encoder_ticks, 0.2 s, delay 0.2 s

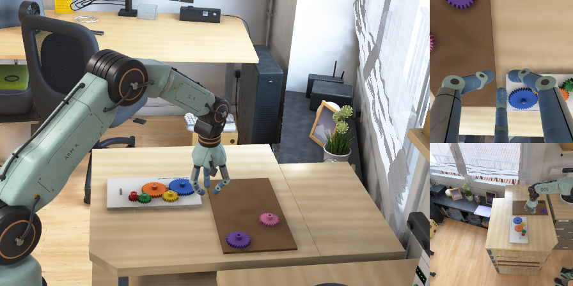R joints 19 44 78 1 52 -110, 576 -200 91, 4 -2 -100, 0 100 -2, 26, tips 0 -21 146, 18 10 146, -18 11 147. Torso joints 321. Base. Camera -734 -706 1042, 81 31 -50, 38 -92 6
2265,2548,2937,2065,2635,800,26,0,-21,146,18,10,146,-18,11,147,321,0,0,2048

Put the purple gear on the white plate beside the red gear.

2370,2530,2987,2067,2608,655,26,0,-21,146,18,10,146,-18,10,147,321,0,0,2048
